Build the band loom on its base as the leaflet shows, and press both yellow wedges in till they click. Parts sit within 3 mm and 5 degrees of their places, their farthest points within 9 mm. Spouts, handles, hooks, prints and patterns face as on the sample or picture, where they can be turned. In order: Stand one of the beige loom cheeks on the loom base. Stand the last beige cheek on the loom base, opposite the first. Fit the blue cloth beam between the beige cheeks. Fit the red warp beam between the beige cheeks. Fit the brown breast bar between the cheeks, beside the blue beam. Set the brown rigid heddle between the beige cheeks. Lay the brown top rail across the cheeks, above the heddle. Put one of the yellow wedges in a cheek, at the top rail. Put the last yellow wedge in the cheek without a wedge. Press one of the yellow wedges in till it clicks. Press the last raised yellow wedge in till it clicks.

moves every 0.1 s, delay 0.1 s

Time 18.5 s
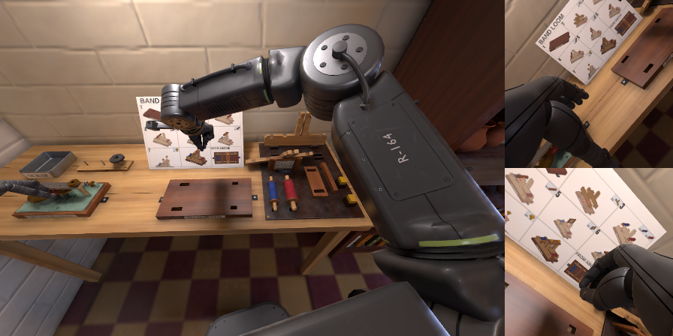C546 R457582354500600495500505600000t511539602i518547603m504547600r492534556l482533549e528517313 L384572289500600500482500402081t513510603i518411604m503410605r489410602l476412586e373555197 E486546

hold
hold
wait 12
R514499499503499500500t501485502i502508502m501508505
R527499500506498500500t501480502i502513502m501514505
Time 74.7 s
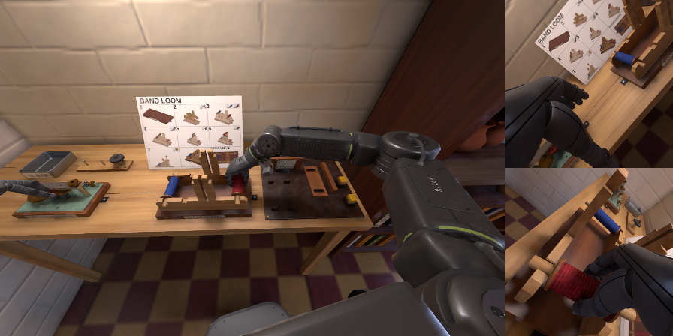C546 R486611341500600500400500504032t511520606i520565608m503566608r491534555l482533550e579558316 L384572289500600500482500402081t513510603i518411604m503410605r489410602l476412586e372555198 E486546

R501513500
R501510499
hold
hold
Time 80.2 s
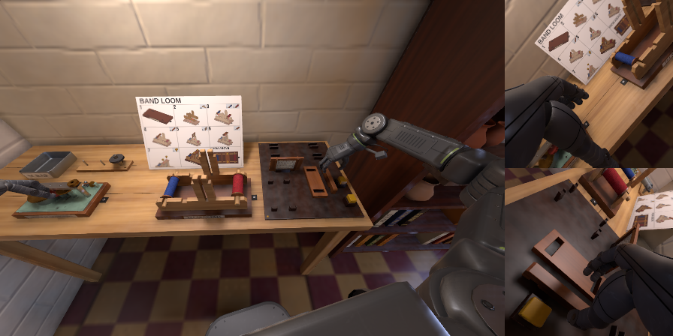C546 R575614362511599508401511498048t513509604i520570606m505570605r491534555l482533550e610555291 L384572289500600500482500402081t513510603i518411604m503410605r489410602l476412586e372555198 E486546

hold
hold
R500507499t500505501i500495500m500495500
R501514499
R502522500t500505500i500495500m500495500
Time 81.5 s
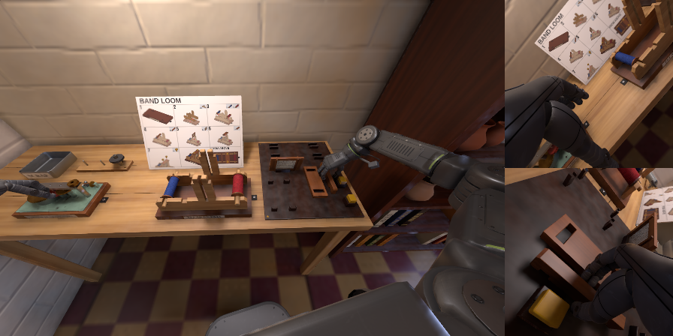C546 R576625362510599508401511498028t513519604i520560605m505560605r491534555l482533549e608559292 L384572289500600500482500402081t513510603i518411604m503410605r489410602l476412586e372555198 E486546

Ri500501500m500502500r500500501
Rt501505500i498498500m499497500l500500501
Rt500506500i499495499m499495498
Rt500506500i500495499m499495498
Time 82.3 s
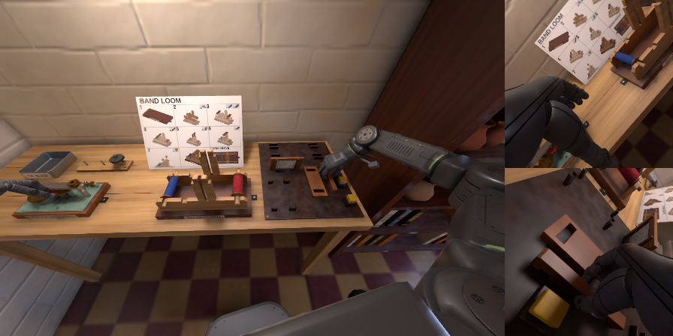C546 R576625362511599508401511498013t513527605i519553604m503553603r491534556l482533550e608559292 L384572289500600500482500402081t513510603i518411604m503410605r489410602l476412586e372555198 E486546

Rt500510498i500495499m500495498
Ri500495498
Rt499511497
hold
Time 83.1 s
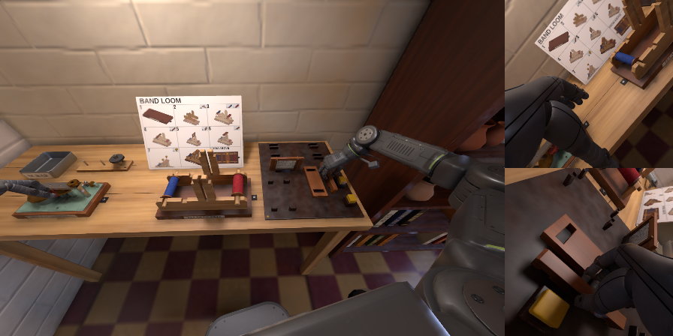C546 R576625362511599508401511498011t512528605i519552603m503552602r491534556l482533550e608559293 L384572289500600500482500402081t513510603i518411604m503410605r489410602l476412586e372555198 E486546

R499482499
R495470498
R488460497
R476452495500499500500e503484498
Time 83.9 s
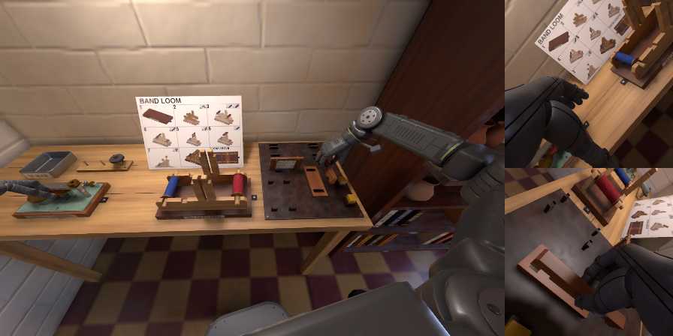C546 R564604360511599508401511497012t512528605i519552603m503552602r491534556l482533550e609552292 L384572289500600500482500402081t513510603i518411604m503410605r489410602l476412586e372555198 E486546

R436456487
R433460487e483489521
R432463486e478487523
R431466486
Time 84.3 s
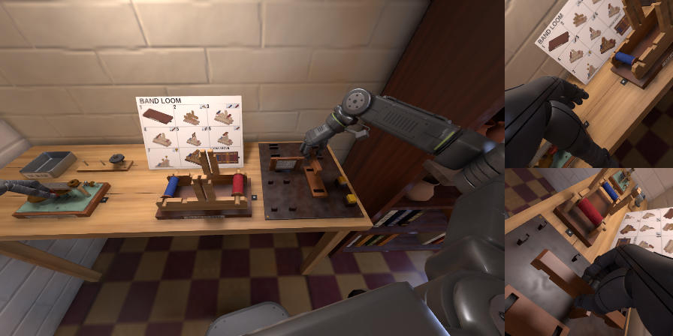C546 R542589356511599508401511497012t512528605i519552603m503552602r491534556l482533550e604549298 L384572289500600500482500402081t513510603i518411604m503410605r489410602l476412586e372555198 E486546

R430469486
R429471486
R428473486
R427475486e458484529
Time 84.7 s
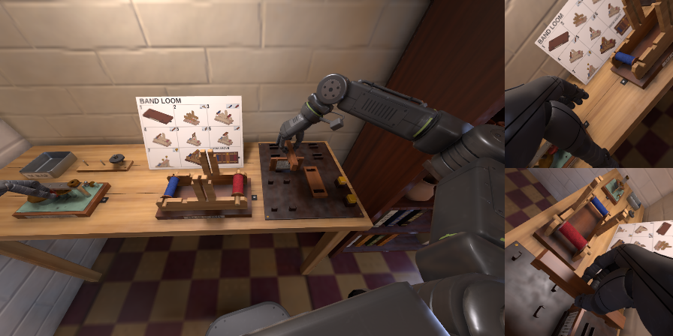C546 R520580352511599508401511497012t512528605i519552603m503552602r491534556l482533550e595545306 L384572289500600500482500402081t513510603i518411604m503410605r489410602l476412586e372555198 E486546

R427477485
R426479485
R426481485
R425483485
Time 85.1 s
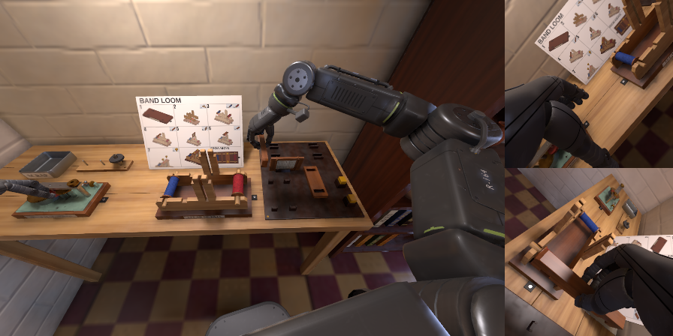C546 R497573348511599507401511497012t512528605i519552603m503552602r491534556l482533550e580540315 L384572289500600500482500402081t513510603i518411604m503410605r489410602l476412586e372555198 E486546

R425486485e438484519
R425489485
R424492485
R424497485
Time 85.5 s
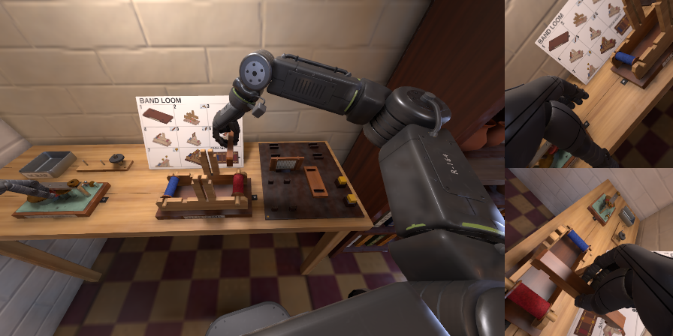C546 R476570344511599507401511497012t512528605i519552603m503552602r491534556l482533550e561536320 L384572289500600500482500402081t513510603i518411604m503410605r489410602l476412586e373555198 E486546

R426502485
R431510487e436499499
R439518488
R454528491
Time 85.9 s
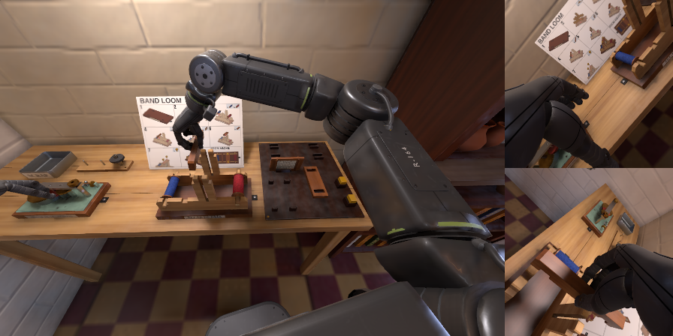C546 R453571340511599507401511497012t512528605i519552603m503552602r491534556l482533550e540535321 L384572289500600500482500402081t513510603i518411604m503410605r489410602l476412586e373555198 E486546

R469538493
R484549496
R494558499
R499561499e498530502
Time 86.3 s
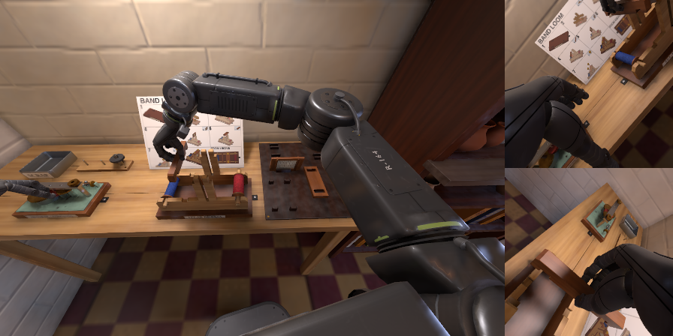C546 R443583338511599507401511497012t512528605i519552603m503552602r491534556l482533550e533542321 L385572289500600500482500402081t513510603i518411604m503410605r489410602l476412586e373555198 E486546

R501558499
R501550499
R501539499
R501525499
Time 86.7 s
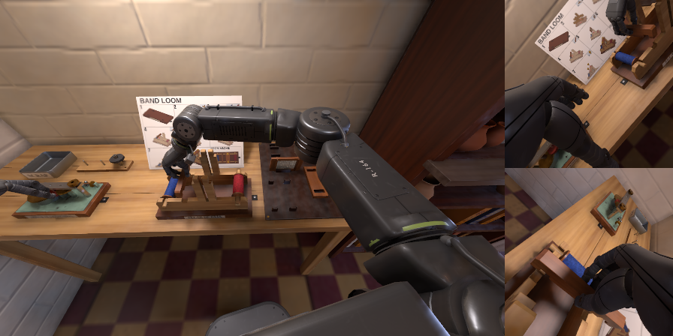C546 R442600338511599507401511497012t512528605i519552603m503552602r491534556l482533550e533550321 L384572289500600500482500402081t513510603i518411604m503410605r489410602l476412586e373555197 E486546

R502513499
hold
hold
hold
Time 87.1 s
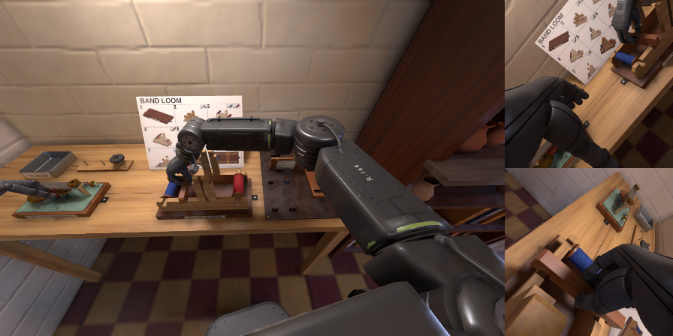C546 R442605338511599508401511497012t512528605i519552603m503552602r491534556l482533550e533552321 L384572289500600500482500402081t513510603i518411604m503410605r489410602l476412586e373555198 E486546

hold
hold
R502499499
hold
hold
R502499500
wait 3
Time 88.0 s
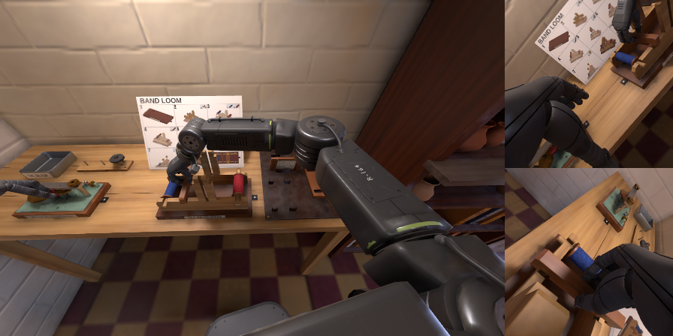C546 R443605338511599508401511497012t512528605i519552603m503552602r491534556l482533550e533552321 L384572289500600500482500402081t513510603i518411604m503410605r489410602l476412586e373555198 E486546

R501500498500501497500
R500500498501502495500
R499501498501502492500
R499501498501502492500
R500502498
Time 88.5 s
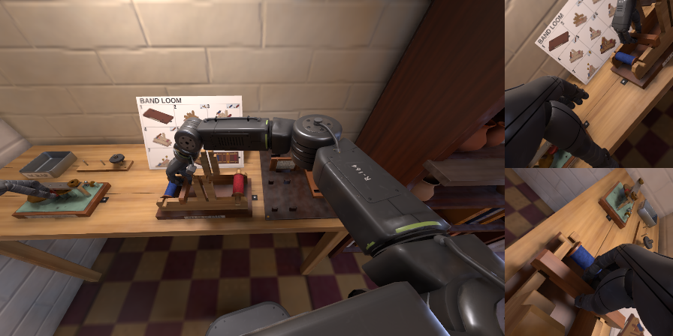C546 R442606338518598508402518499012t512528605i519552603m503552602r491534556l482533550e530551320 L384572289500600500482500402081t513510603i518411604m503410605r489410602l476412586e373555198 E486546

R501502499501501496500
R501503499
R501504499
R501505499
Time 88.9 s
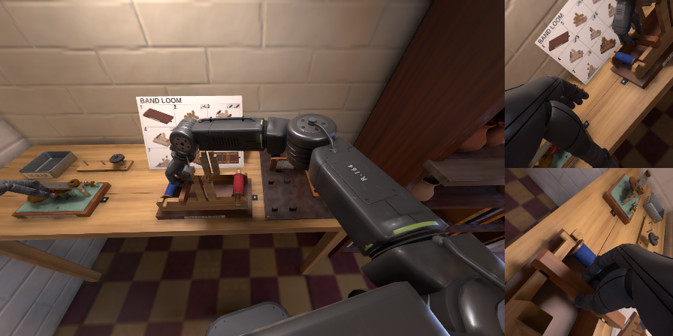C546 R442607338521597508402521500012t512528605i519552603m503552602r491534556l482533550e528551320 L385572289500600500482500402081t513510603i518411604m503410605r489410602l476412586e373555198 E486546

R501507499
R501509499
R501511499
R502509499
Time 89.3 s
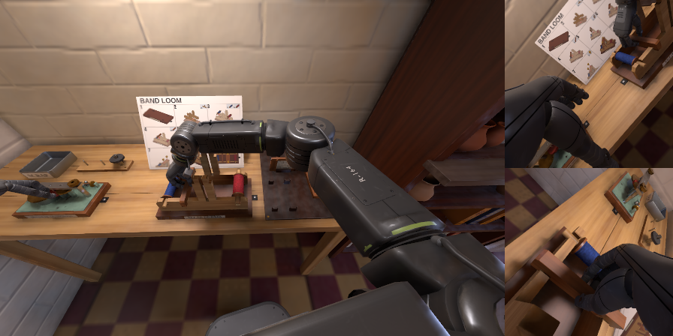C546 R442610338521597508402521500012t512528605i519552603m503552602r491534556l482533550e528552320 L385572289500600500482500402081t513510603i518411604m503410605r489410602l476412586e373555198 E486546

R502506499
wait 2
Rt500508498i500497499m500497499
R501500499t500503500i500499500m500499500
R501499499t500499500i500501500m500501500
Rt500499500
Rt500498499i500502500m500502500
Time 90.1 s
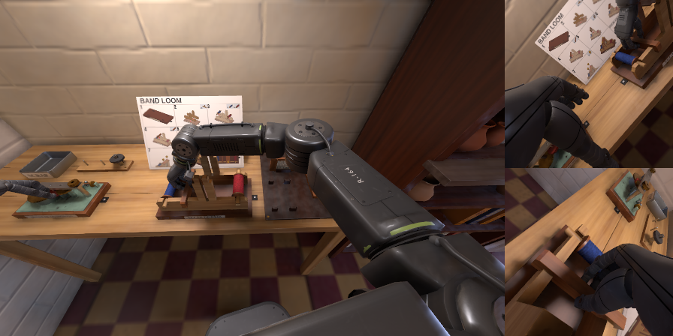C546 R442611338521597508402521500014t511526606i519553603m503553602r491534556l482533550e528553320 L384572289500600500482500402081t513510603i518411604m503410605r489410602l476412586e373555198 E486546

Rt500498499i500503500m500503500
Rt501495500i500506501m500506501
Rt501493500m501506502
Rt501495499i500504501m502504502
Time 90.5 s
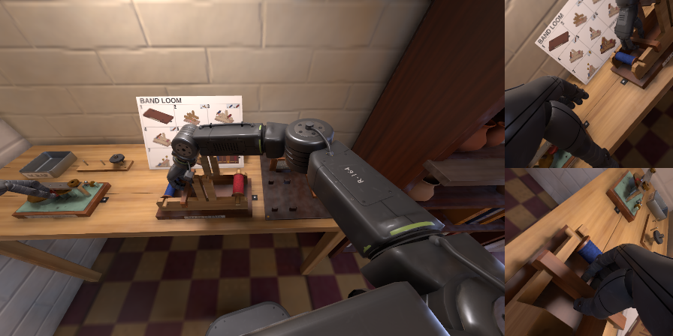C546 R442611338521597508402521500024t512521605i519558604m503558603r491534556l482533550e528553320 L385572289500600500482500402081t513510603i518411604m503410605r489410602l476412586e373555198 E486546

Rt501498499i501501501m502501502
R502497499i501499501m501499501
R502485499500502501500t500501500e501489501
R504471499500504501500
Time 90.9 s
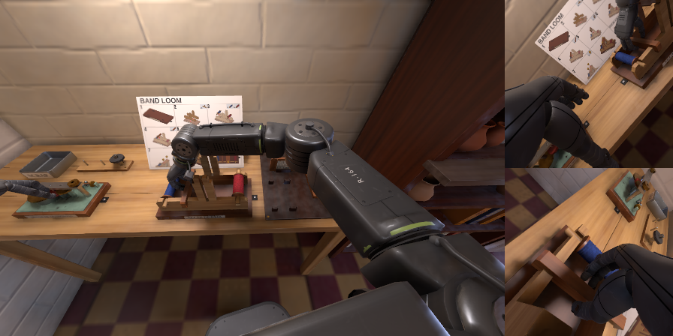C546 R442610338521597508402521500027t513519604i520559605m505559605r491534556l482533550e528552320 L385572289500600500482500402081t513510603i518411604m503410605r489410602l476412586e373555198 E486546

R510455500501509503500
R519446500502514504500
R532444501503519505500
R544448502504522506500e550464503
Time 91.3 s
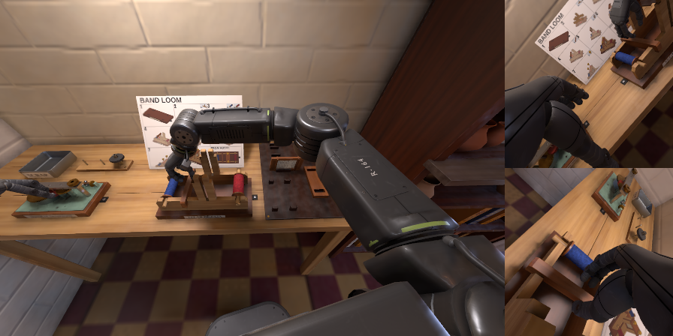C546 R447595338518598508402517513026t512520605i520558605m505559605r491534556l482533550e535543321 L385572289500600500482500402081t513510603i518411604m503410605r489410602l476412586e373555198 E486546

R553457504504524506500e557468500
R558466506504525506500e559474497
R559475508503526506500e559481494
R559481509503526506500
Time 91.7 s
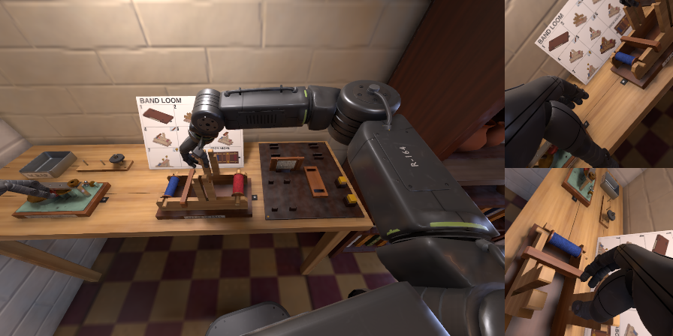C546 R463583340514599508408509538026t512520605i520558605m505559605r491534556l482533550e553534321 L384572289500600500482500402081t513510603i518411604m503410605r489410602l476412586e373555198 E486546

R558486511503526506500
R558490513504526506500
R557494514504526506500
R556497516504526506500
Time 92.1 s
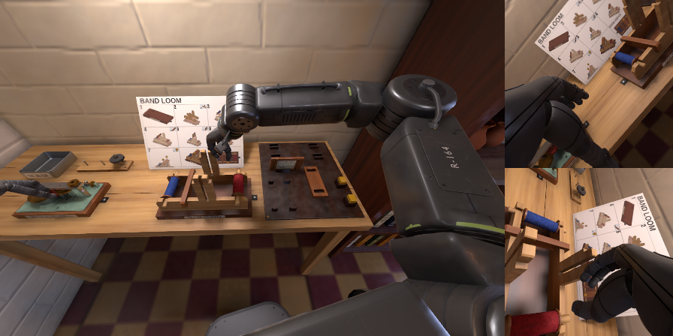C546 R482580345508599509424500565026t512520605i520558605m505559605r491534556l482533550e570532318 L384572289500600500482500402081t513510603i518411604m503410605r489410602l476412586e373555198 E486546

R555499517504526506500e544504484
R555501519504526506500e541505483
R555504520504526506500e537507483
R555506521504526506500e534510483
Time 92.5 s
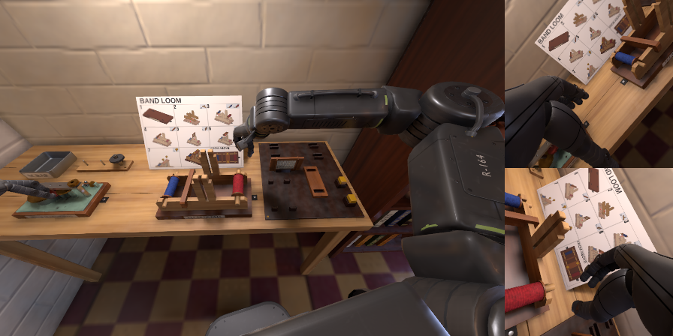C546 R496580350505599511442494582026t512520605i520558605m505559605r491534556l482533550e583534313 L384572289500600500482500402081t513510603i518411604m503410605r489410602l476412586e372555198 E486546

R555509523504525506500e534512482
R556512525504525506500
R557517528504525506500
R557521530504526506500
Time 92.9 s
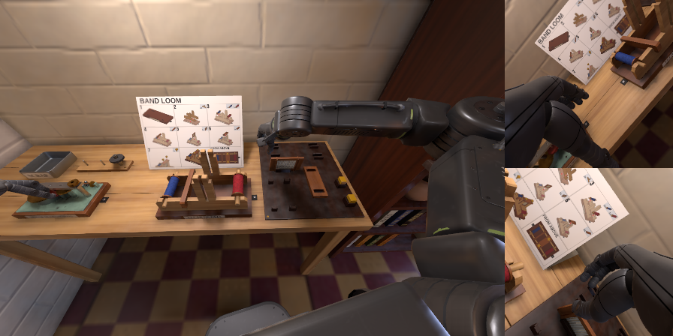C546 R515584359501599515470486595026t512520605i520558605m505559605r491534556l482533550e593538307 L384572289500600500482500402081t513510603i518411604m503410605r489410602l476412586e372555198 E486546

R555528530504524506500
R551533529504522505500
R540536523503517504500e511515492
R530534517502512502500
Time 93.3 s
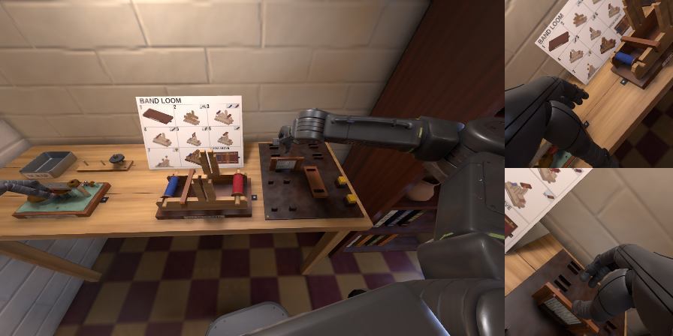C546 R530594368499598518493482598026t512520605i520558605m505559605r491534556l482533550e599545303 L384572289500600500482500402081t513510603i518411604m503410605r489410602l476412586e372555198 E486546

R517524509
hold
hold
hold
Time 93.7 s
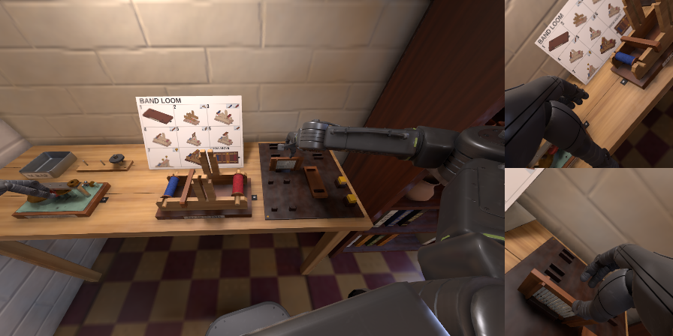C546 R533599370499598519497481598026t512520605i520558605m505559605r491534556l482533550e600546302 L384572289500600500482500402081t513510603i518411604m503410605r489410602l476412586e372555198 E486546

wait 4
R500500500
hold
hold
hold
R500499499
hold
hold
R500507500t500503500i500499500m500499500
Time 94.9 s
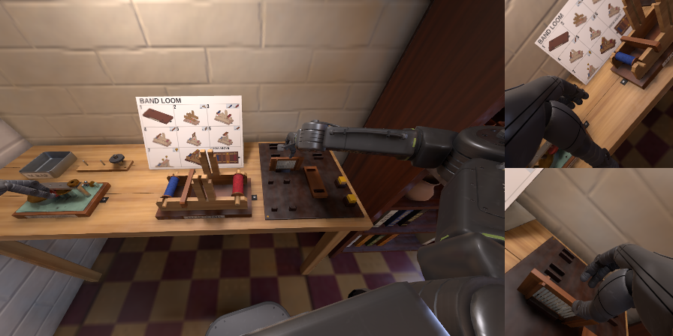C546 R533599370499598519497481598026t512520605i520558605m505559605r491534556l482533550e600546302 L384572289500600500482500402081t513510603i518411604m503410605r489410602l476412586e372555198 E486546

R500515501t501507498i499496499m500497499r500500498l500500499
R500522502t500501500i500499500m500499500r501500500l501500500
R500525503t500498500i500501500l501500500
R500524503r500500501
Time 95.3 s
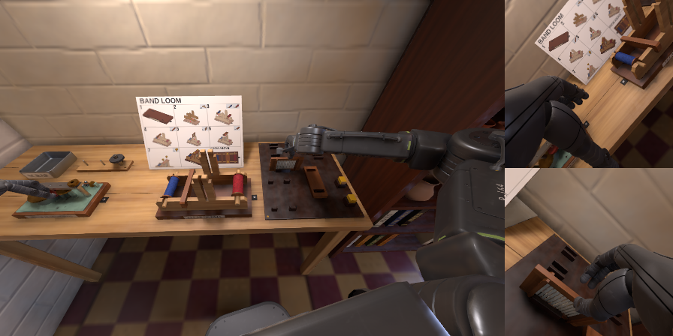C546 R533606371499598518497482598022t513522604i520557605m505557605r492534555l483533550e599548303 L384572289500600500482500402081t513510603i518411604m503410605r489410602l476412586e372555198 E486546

R501520503
R501513501
hold
hold
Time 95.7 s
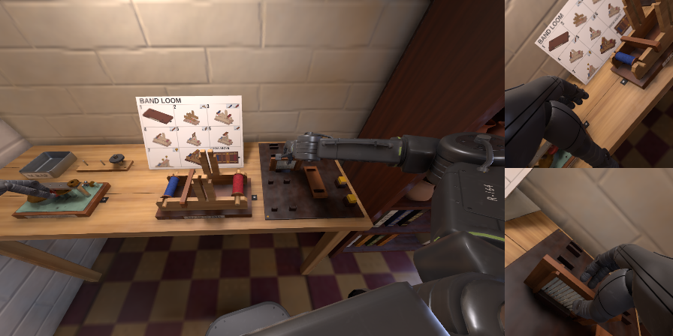C546 R533610372500598519497481598024t513521604i520558605m505557605r492534556l483533550e598551304 L384572289500600500482500402081t513510603i518411604m503410605r489410602l476412586e372555198 E486546

hold
hold
Rt500505500i498498500m499497500
Rt500506500i499495499m499495498
Rt500506500i499495499m499495498
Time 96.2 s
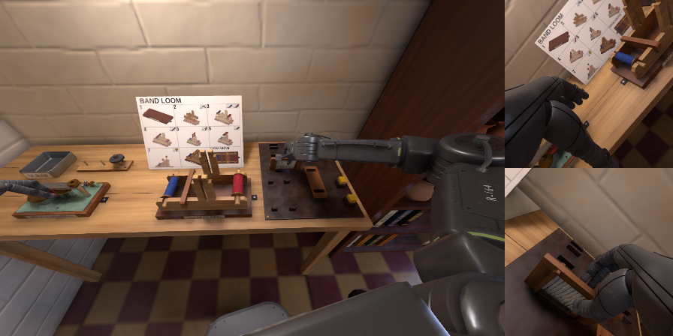C546 R533610372499598519497481598018t513524604i519556605m504555604r492534556l483533550e598551304 L384572289500600500482500402081t513510603i518411604m503410605r489410602l476412586e372555198 E486546

Rt501506500i500495499m499495498
Rt501507499i500495498m500495497
Rt501508499i500495498m500495498
Rt501508498i499495498m500495497
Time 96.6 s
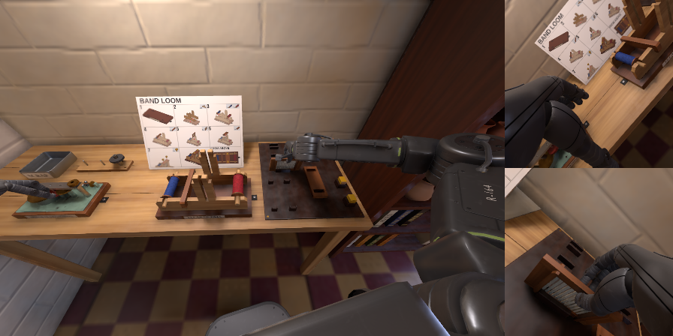C546 R533610372499598519497481598005t514531604i519550603m504550602r492534556l483533550e598551304 L384572289500600500482500402081t513510603i518411604m503410605r489410602l476412586e372555198 E486546

Rt501508498i499495498
Rt501510497i499495498
Rt500511496
Rm501496498
hold
Ri500495498
hold
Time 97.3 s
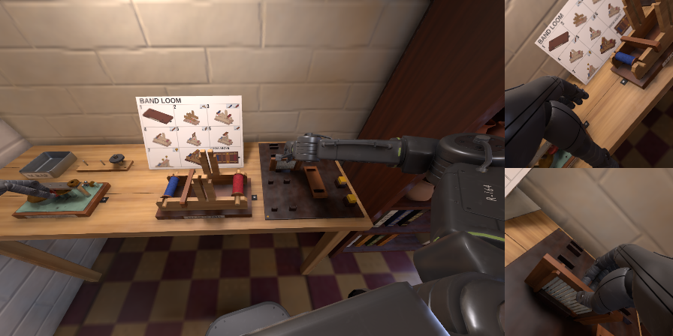C546 R533610372499598519497481598003t513533604i519549603m504549601r492534556l483533550e598551304 L384572289500600500482500402081t513510603i518411604m503410605r489410602l476412586e372555198 E486546

R500498500
R500493500
R500486500
R500478499500498500500
R498470497500496500500
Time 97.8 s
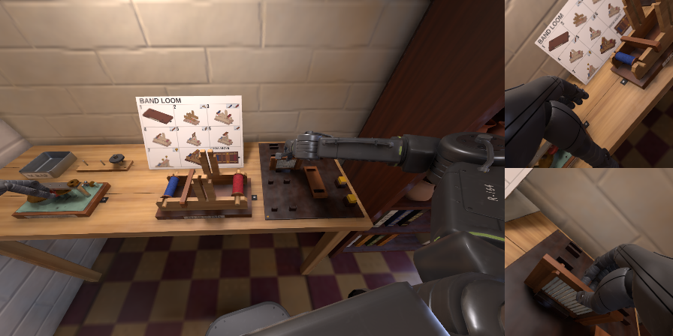C546 R533606372499598518496482598003t513533604i519549603m504549601r492534556l483533550e598550304 L384572289500600500482500402081t513510603i518411604m503410605r489410602l476412586e372555198 E486546

R491464494499491499500e503484497
R482458491499486499500e500481499
R473456488498480498500e499479500
R467457485498477498500e496480502
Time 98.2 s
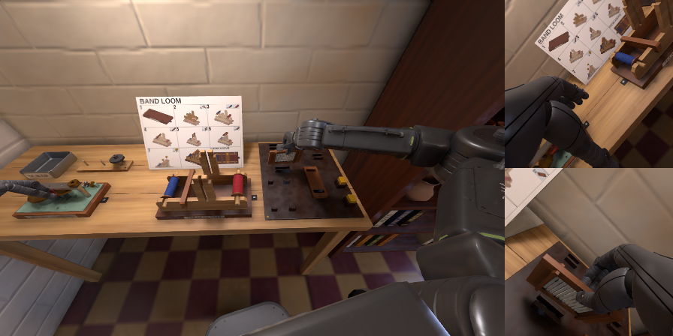C546 R528596370498598517485483597003t513533604i519549603m504549601r492534556l483533550e599545303 L384572289500600500482500402081t513510603i518411604m503410605r489410602l476412586e372555198 E486546

R464460483498474498500
R463464482498474498500
R464467482498473498500
R464469483498473498500
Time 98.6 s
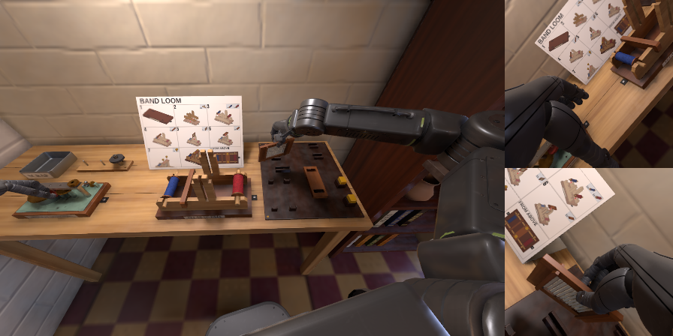C546 R517584365497599514458486590003t513533604i519549603m504549601r492534556l483533550e597539304 L384572289500600500482500402081t513510603i518411604m503410605r489410602l476412586e372555198 E486546

R464471483497473498500
R464473483497473498500
R464474483497473498500
R464476483498473498500e479486511
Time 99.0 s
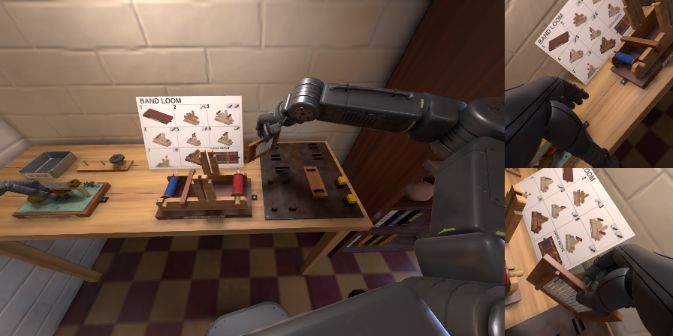C546 R505575360496599510434490574003t513533604i519549603m504549601r492534556l483533550e592536307 L384572289500600500482500402081t513510603i518411604m503410605r489410602l476412586e372555198 E486546

R464476483498474498500
R463477483498474498500
R462478482497474498500
R461478482497473498500
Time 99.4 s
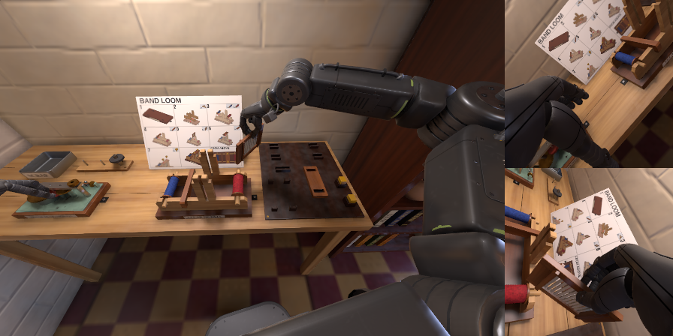C546 R494568354496600506415493553003t513533604i519549603m504549601r492534556l483533550e584532311 L384572289500600500482500402081t513510603i518411604m503410605r489410602l476412586e372555198 E486546

R460478481497473498500
R458479481498473498500
R455480479498473498500e456494515
R453481478498474498500e454494513
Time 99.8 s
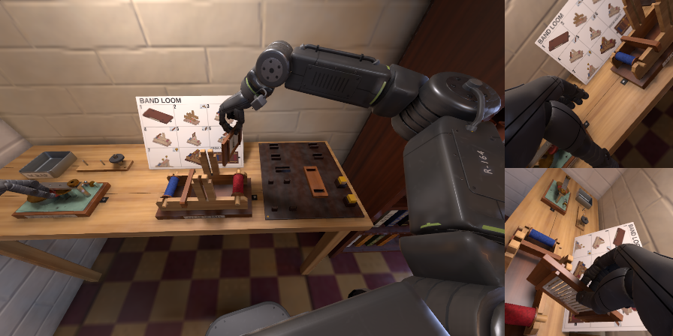C546 R479561348498600502403498523003t513533604i519549603m504549601r492534556l483533550e573530316 L384572289500600500482500402081t513510603i518411604m503410605r489410602l476412586e372555198 E486546

R453484478498476499500e451495512
R455488478498479499500e454497509
R461496481498484499500
R470503485499488499500
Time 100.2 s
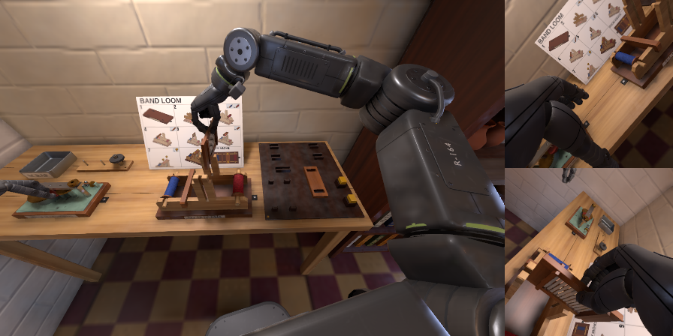C546 R466558342499600500400499503003t513533604i519549603m504549601r492534556l483533550e559529319 L384572289500600500482500402081t513510603i518411604m503410605r489410602l476412586e373555198 E486546

R482506490
hold
hold
R501499499500500501500
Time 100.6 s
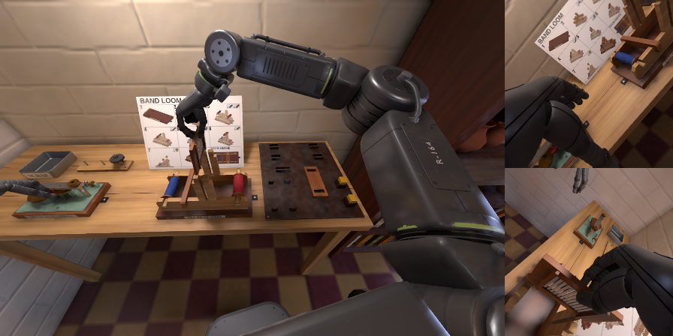C546 R461560340500600500400500497003t513533604i519549603m504549601r492534556l483533550e554529320 L384572289500600500482500402081t513510603i518411604m503410605r489410602l476412586e373555197 E486546

R501499499
hold
R501500499500500500500
R501500499500500498500
R500501499500500495500
